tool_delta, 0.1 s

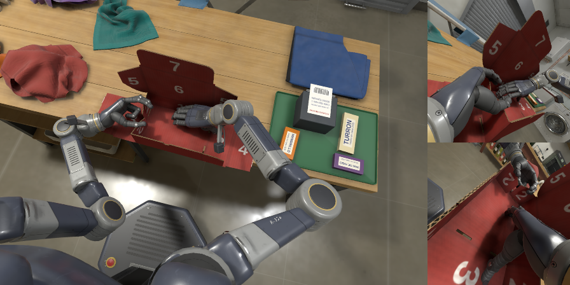R -19 832 335, 1 99 11, -98 -2 21, 96, tips 18 -35 107, 16 126 109, 2 128 109, -12 128 107, -30 122 87. L -184 756 342, 96 15 -25, -27 17 -95, 46, tips 28 -23 124, 24 -83 125, 10 -86 125, -10 -40 61, -22 -40 55. Base. Camera 1610, 4 95 32, 100 -5 0

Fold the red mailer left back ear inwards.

R500496494499502497500t498504503i503501500m502500501r500502498l499503497 L488501501500500498512t487513501i500500500m496502500r500499501l500500501 B500500500
